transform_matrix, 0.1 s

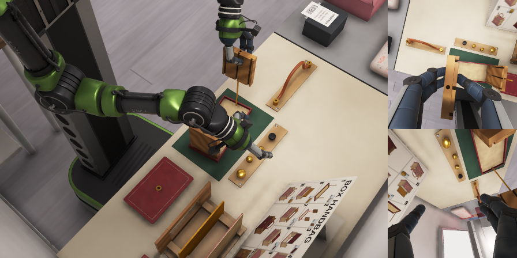R 571 6 1025, 22 57 -79, -89 44 7, 104, tips 0 -61 146, 12 60 147, -12 60 147. L 423 199 1061, 31 7 -95, 2 -100 -7, 13, tips 0 14 144, 12 -16 146, -12 -16 146. Base. Camera 771 -533 2039, -30 41 -86, 84 53 -4
right matrix: -0.394 -0.893 0.218 0.571 -0.693 0.445 0.567 0.006 -0.603 0.073 -0.794 1.025; gripper: 0.104; thumb: 0.000 -0.061 0.146; index: 0.012 0.060 0.147; middle: -0.012 0.060 0.147
left matrix: 0.952 0.023 0.306 0.423 0.001 -0.997 0.072 0.199 0.307 -0.068 -0.949 1.061; gripper: 0.013; thumb: 0.000 0.014 0.144; index: 0.012 -0.016 0.146; middle: -0.012 -0.016 0.146
base: 0.000 0.000 0.000

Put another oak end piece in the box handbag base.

right matrix: -0.395 -0.893 0.217 0.571 -0.694 0.445 0.566 0.006 -0.602 0.073 -0.795 1.025; thumb: 0.000 -0.062 0.146
left matrix: 0.952 0.023 0.304 0.423 0.001 -0.997 0.071 0.199 0.305 -0.067 -0.950 1.054; gripper: 0.000; thumb: 0.000 -0.009 0.133; index: 0.012 0.003 0.137; middle: -0.012 0.005 0.136
